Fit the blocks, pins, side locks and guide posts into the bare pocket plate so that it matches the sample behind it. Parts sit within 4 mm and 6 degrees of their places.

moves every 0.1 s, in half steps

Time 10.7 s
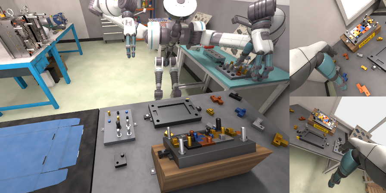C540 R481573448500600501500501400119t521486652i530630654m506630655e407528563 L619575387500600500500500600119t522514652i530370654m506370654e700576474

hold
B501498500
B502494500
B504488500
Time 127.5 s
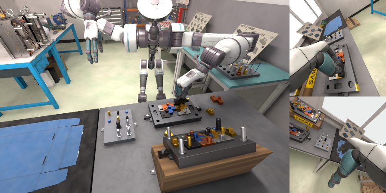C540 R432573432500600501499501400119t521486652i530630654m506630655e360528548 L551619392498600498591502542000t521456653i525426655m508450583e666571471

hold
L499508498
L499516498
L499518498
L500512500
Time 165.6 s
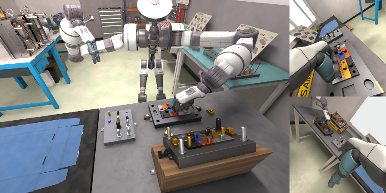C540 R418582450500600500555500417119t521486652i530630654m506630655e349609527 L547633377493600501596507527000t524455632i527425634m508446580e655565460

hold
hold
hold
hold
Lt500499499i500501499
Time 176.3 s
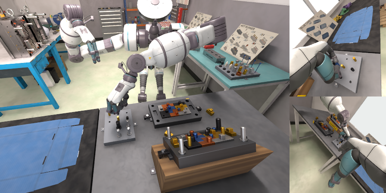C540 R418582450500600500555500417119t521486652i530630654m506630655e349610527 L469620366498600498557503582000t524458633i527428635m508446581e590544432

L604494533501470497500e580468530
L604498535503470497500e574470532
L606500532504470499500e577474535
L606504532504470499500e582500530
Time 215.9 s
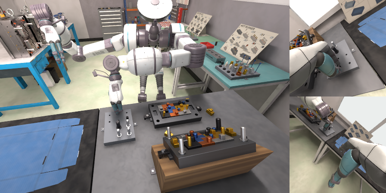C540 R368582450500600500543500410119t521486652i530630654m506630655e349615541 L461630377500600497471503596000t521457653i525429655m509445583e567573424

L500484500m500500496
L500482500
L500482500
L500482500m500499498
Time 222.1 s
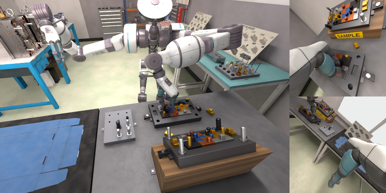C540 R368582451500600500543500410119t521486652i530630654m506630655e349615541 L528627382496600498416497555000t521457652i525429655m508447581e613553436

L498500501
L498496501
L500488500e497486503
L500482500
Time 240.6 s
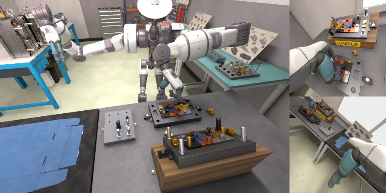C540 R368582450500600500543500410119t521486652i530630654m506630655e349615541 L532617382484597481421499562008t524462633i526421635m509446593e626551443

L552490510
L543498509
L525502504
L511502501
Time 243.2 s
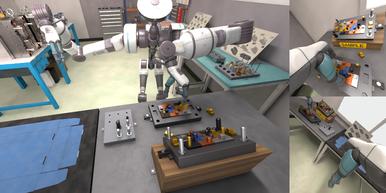C540 R368582450500600500543500410119t521486652i530630654m506630655e349615541 L539615383488597481422503562055t522493653i522390654m509446593e632549446

L492494501499502490500t500489500i500511500
L492496503498502488500t500489500i500511500
L492498503498502488500t500491500i500511500
L491500503498502488500t500491500i501511500
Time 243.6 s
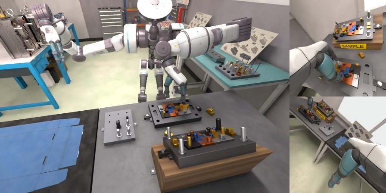C540 R368582450500600500543500410119t521486652i530630654m506630655e349615541 L538613383497598480423511563032t522478653i522405655m509446593e627546445

L490500501499502485500t500491500i501511500
L490500501499500485500t500491500i501511500
L490500501497500486500t500491500i501511500
L491500503497502486500t500490500i501511500
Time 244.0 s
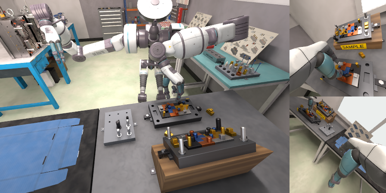C540 R368582450500600500543500410119t521486652i530630654m506630655e349614541 L536613384506597478425519563015t521468653i523419655m509446593e621544442

L492500503499502485500t500490500i500504500
L492502503500502487500t500495500i500504500e470484493
L491502503498502488500t500497500i500503500
L491500503497502486500i500501500
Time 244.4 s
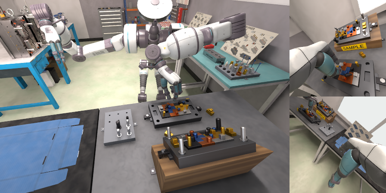C540 R368582450500600500543500410119t521486652i530630654m506630655e349614541 L535614384515596477428527565003t522459653i524426655m509446593e615541441

L490500501497502486500t500495499i501505499m500500498
L490500501497502486500t500498500i500501500m499500500
L492500503497500486500t500498500i500502500m499500500e466484494
L491502503497502486500t500501501i500498501m500500501e461474498
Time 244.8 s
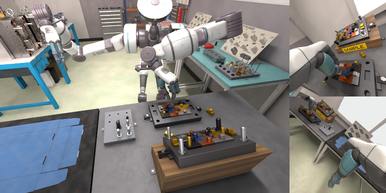C540 R368582450500600500543500410119t521486652i530630654m506630655e349614541 L533613385525594475432535565000t522457653i524428655m508446592e608539439

L491500503497502486500e460468501
L491500503497502486500i500499500e458470501
L491500503498502488500t500499500e460476501
L491504503498502488500
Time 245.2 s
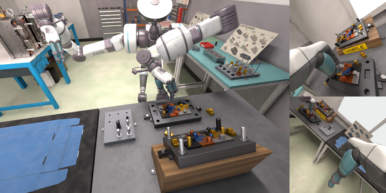C540 R368582450500600500543500410119t521486652i530630654m506630655e349615541 L532614385533590473437542565000t522457654i524427655m508446593e600533439

L492502503497500486500
L492506503497500486500
L492508501498502488500
L492510501496502489500
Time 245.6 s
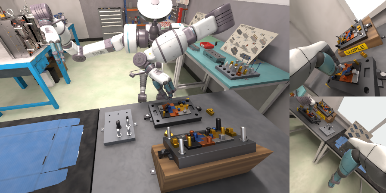C540 R368582450500600500543500410119t521486652i530630654m506630655e349614541 L530614386541586471442549564000t522457654i524427655m508446593e593533438

L492512503496502489500
L492514503499502490500
L494514502499500492500
L496514501497500492500e478498497
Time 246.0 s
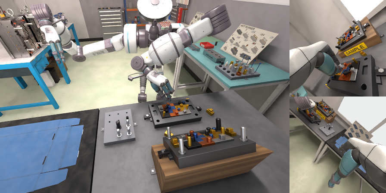C540 R368582450500600500543500410119t521486652i530630654m506630655e349614541 L529617386547583470446555564000t522456654i524427655m508446593e588534436

L496512501498502494500e478496499
L496508501499502496500e485498499
L498506501499500496500e487500498
L500506500e491500499
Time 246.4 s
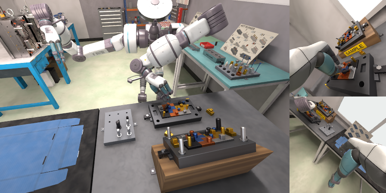C540 R368582450500600500543500410119t521486652i530630654m506630655e349614541 L529619386550581468448557564000t522456654i524427655m508446593e584533436

L500504500
hold
hold
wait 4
L498516501
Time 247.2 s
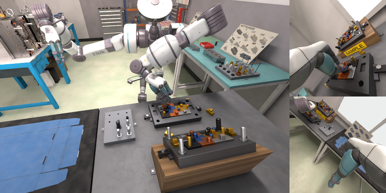C540 R368582450500600500543500410119t521486652i530630654m506630655e349614541 L529619386550580468449558564000t522456654i524427655m508446593e584533436

L496530501
L498534501501500497500
L500524500e492510494
L500514500e493502498
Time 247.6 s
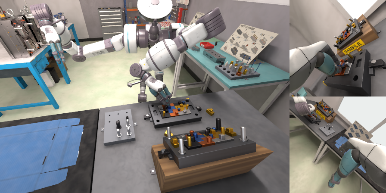C540 R368582450500600500543500410119t521486652i530630654m506630655e349615541 L529625386551580469449558564000t522456654i524427655m508446593e582537434

L498508501
L498506501
Lt500502500
Lt500503500
Lt500504500
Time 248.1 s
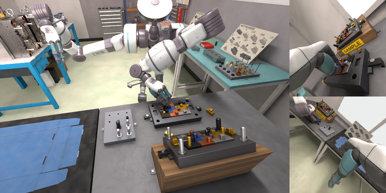C540 R368582450500600500543500410119t521486652i530630654m506630655e349615541 L528626386551580468449558564000t521455653i524427655m508446593e581537434

hold
hold
L503500501496504512500t501505501
L505498503492508522500
L508498504489510525500
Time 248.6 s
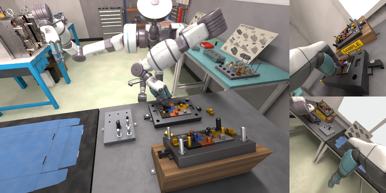C540 R368582450500600500543500410119t521486652i530630654m506630655e349615541 L528626386544582465447556564000t521456652i524427655m508446593e586537434

L508500504489510525500
L505502503492508520500t500504501e545498508
L502502499494506515500
L500502500
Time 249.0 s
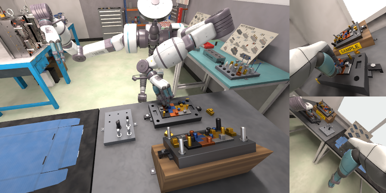C540 R368582450500600500543500410119t521486652i530630654m506630655e349614541 L529626387530585457443552564001t522457653i524427655m508446593e595537436

Lt500503501
L500502500501500502500t500503502
hold
Lt500503501
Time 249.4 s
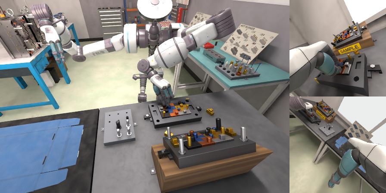C540 R368582450500600500543500410119t521486652i530630654m506630655e349615541 L529626387528586457442551564000t521457654i524427655m508446593e596538436

Lt500503501
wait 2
Lt500496500i500503500
L501502497t500494499i500504500
Lt500493499i501505500
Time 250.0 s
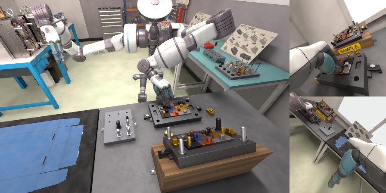C540 R368582450500600500543500410119t521486652i530630654m506630655e349615541 L529626386528586457442551564000t522453653i524430655m508446593e596538436

Lt500494499i501505500
Lt500499499i500501499
Lt500496498i500504498m500500498
Lt500495498i500504498m500501496
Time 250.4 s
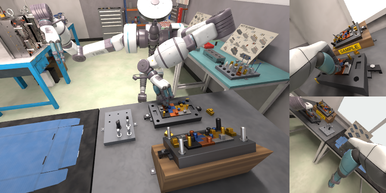C540 R368582450500600500543500410119t521486652i530630654m506630655e349614541 L529626386528586457442551564000t522451653i525432654m509446592e596538436

hold
Lm500500496
Lm500500496
Lm500500496
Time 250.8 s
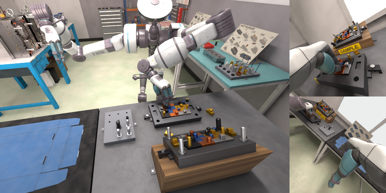C540 R368582450500600500543500410119t521486652i530630654m506630655e349614541 L529626386528586457442551564000t522450652i525433654m509446586e596538436

Lm500500496
L502500499t500497499
L502498499m500499498
L500496500m500499498
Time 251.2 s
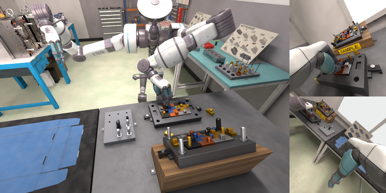C540 R368582450500600500543500410119t521486652i530630654m506630655e349614541 L529626386528586457442551564000t522450652i525433654m509446583e596538436

L500496500
L502496499
L502494499
L500492500t500503501i500498501m500500511
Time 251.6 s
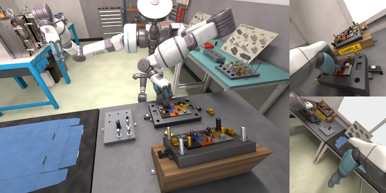C540 R368582450500600500543500410119t521486652i530630654m506630655e349614541 L529624386528586457442551564000t522450652i525433654m509445582e597537436

L500494500i500501501
L500496500i500502501m500500509
Lt500498500i500501500
Lt500493498i501505498m500500498
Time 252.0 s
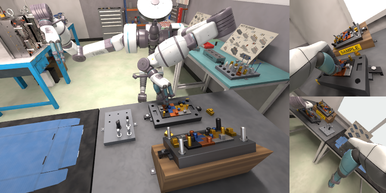C540 R368582450500600500543500410119t521486652i530630654m506630655e349614541 L529624386528586457442551564000t522452653i525434655m509446593e597537437

Lt500491497i501507497m500501496
Lt500495499i500503499
Lt500497499m500500496
Lm500500496
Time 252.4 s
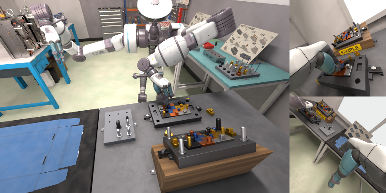C540 R368582450500600500543500410119t521486652i530630654m506630655e349614541 L529624386528586457442551564000t521450653i525433655m509446588e597537437

Lt500498499i500502499m500500498
Lt500503500i499497500m500500502
Lt500509501i499491500m500500506
Lt500511501i499490500m500499506
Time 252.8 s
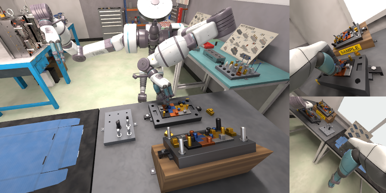C540 R368582450500600500543500410119t521486652i530630654m506630655e349614541 L529624386528586457442551564000t521455653i524428655m509446590e597537437

hold
hold
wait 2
L499500498
L501502496
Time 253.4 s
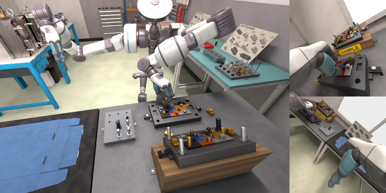C540 R368582450500600500543500410119t521486652i530630654m506630655e349614541 L529624386528586457442551564007t521461654i524423655m509445593e597537437

L501504496
L501508497
L503506497
L504504494
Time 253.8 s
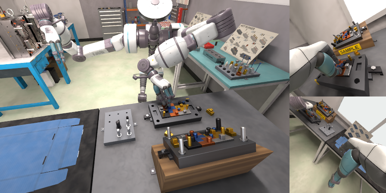C540 R368582450500600500543500410119t521486652i530630654m506630655e349614541 L529625386528586457442551564007t521461654i524423655m509445593e597538436

L504502494
L505500496
hold
L501498497
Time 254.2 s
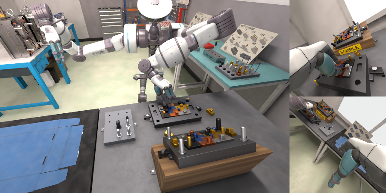C540 R368582450500600500543500410119t521486652i530630654m506630655e349614541 L530625385528586457442551564008t521462654i524423655m509445593e598538436

L501496497t500499499
L502494499
L502494499t500498499
L502494499
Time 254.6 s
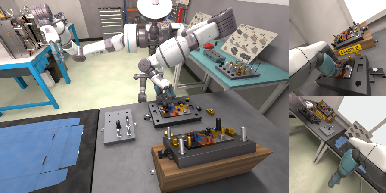C540 R368582450500600500543500410119t521486652i530630654m506630655e349614541 L530624385528586457442551564008t521462653i524423655m509445593e598537437

L502494499
L502494499
L503496501
L503496501
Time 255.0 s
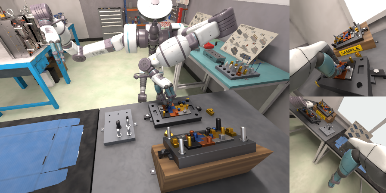C540 R368582450500600500543500410119t521486652i530630654m506630655e349614541 L531623384528586457442551564007t521461653i524423655m509445593e599537437

L503496501
hold
hold
hold
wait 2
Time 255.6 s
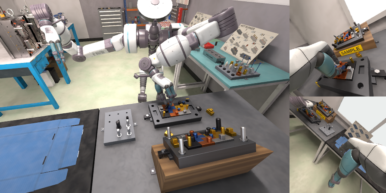C540 R368582450500600500543500410119t521486652i530630654m506630655e349614541 L531622385528586457442551564007t521461653i524423655m509445593e600537437

L493504504t500498500i500503500
L488510508i500504499e482500496
L487514506t501487497i502514496m500501497
L490514501t500499500i500501500m500501500
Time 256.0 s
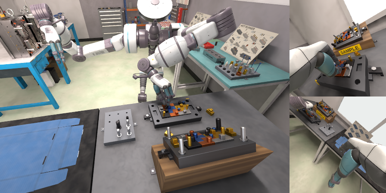C540 R368582450500600500543500410119t521486652i530630654m506630655e349614541 L529624386528586457442551564000t522454652i525432653m509446591e597537437

L495512497t501495499i501504499m500501500
L501508496t501488496i502512496m500500498
L503504497t500502501i500498501m500499501
L505502496t499507502i498492502
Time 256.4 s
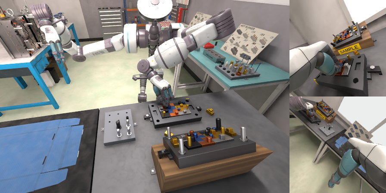C540 R368582450500600500543500410119t521486652i530630654m506630655e349614541 L529626385528586457442551564000t522452652i525432653m509446591e596538436

L505500496
L505500496t499505501m500500501
Lt499503501i500498501
hold
L501500497t499502501
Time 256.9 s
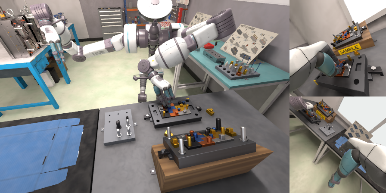C540 R368582450500600500543500410119t521486652i530630654m506630655e349614541 L529626385528586457442551564003t522459653i524425655m509445593e597538436

L501498497
L501496497t499501500
L499496498t499500500
Lt499499500
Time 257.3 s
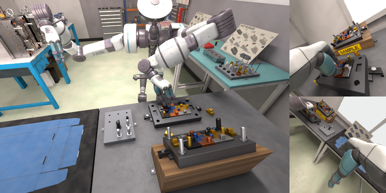C540 R368582450500600500543500410119t521486652i530630654m506630655e349615541 L529625384528586457442551564005t521461654i524425655m509446593e597538436

L502498499t500498500
L503498501t500497499
L503496503
L503498503t500497499
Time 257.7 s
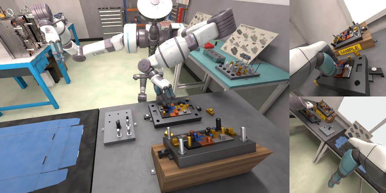C540 R368582450500600500543500410119t521486652i530630654m506630655e349614541 L530625384528586457442551564004t521460654i524425655m509446593e598538436

L503498503
hold
hold
hold
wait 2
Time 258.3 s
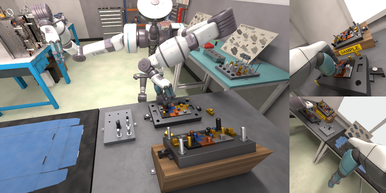C540 R368582450500600500543500410119t521486652i530630654m506630655e349614541 L530624385528586457442551564003t521458653i524425655m509446593e598537437

L498498501t500500499i500499499
L494494502
L494486502i500499500
L496482501t500501501
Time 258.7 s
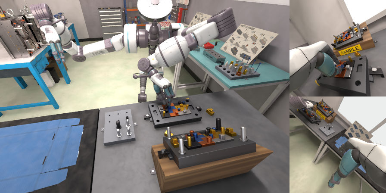C540 R368582450500600500543500410119t521486652i530630654m506630655e349614541 L529623385528586457442551564003t522458652i524424654m509446593e598537437

L501486502501506502500t500501501e510482511
L503492501503512501500e522482514
L504496501505518503500
L506496498508522504500
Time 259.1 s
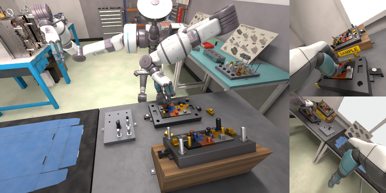C540 R368582450500600500543500410119t521486652i530630654m506630655e349615541 L529621385524587457447549569004t521459653i524424655m509446593e602534439

L508496497508526506500
L508494497508530506500e578508525
L508494497510532505500e594530523
L508494497512534504500e599546524
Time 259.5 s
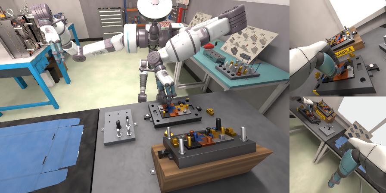C540 R368582450500600500543500410119t521486652i530630654m506630655e349615541 L530619385513590459461543582004t521459653i524424655m509446593e617536444

L507494496512534504500e597552526
L507492496510534505500e592552530
L507494496509534503500e584552531
L507496496511534503500
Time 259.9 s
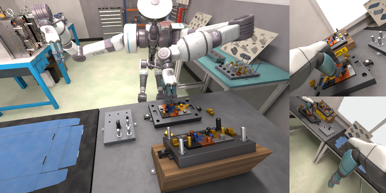C540 R368582450500600500543500410119t521486652i530630654m506630655e349615541 L531618384502594465482535592004t521459653i524424655m509446593e635546449

L507498496511536501500
L507498496511536501500
L505500496511534501500
L505500496511534501500e538506532
